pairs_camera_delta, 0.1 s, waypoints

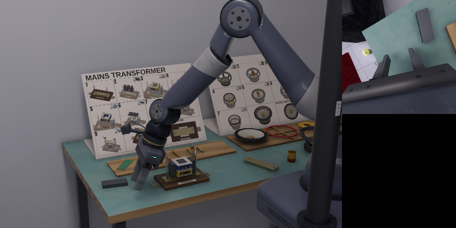R -99 195 1380, -37 90 23, -25 -33 91, 46. Base. Camera 689, 0 -94 -33

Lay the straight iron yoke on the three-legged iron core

position x=-27 y=-13 z=+24 rotation rx=-2.5 ry=-2.7 rz=+7.0 | base forward=+0 left=+0 turn_left=-0.1
